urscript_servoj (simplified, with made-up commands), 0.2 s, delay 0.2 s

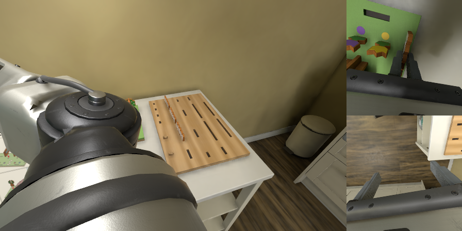R joints 115 5 -89 81 114 -97 77, 401 46 347, 0 0 -100, 0 100 0, 110. L joints 72 131 -131 68 131 -48 -3, -122 680 44, 0 0 -100, -99 16 0, 12. Torso joints 405. Base. Head 64 39. Camera 78 77 519, 34 70 -63, 90 -44 0
right: servoj([2.0057, 0.0874, -1.5578, 1.4073, 1.9921, -1.6868, 1.3484])
right: rq_move(0)
left: servoj([1.2533, 2.2947, -2.2814, 1.1906, 2.2812, -0.8440, -0.0601])
left: rq_move(227)
set_torso([0.405])
set_base([0.000, 0.000, 0.0000])
set_head([1.1182, 0.6790])

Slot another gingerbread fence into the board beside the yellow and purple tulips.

left: servoj([1.2339, 2.3027, -2.2609, 1.2006, 2.2818, -0.8556, -0.0578])
left: rq_move(199)
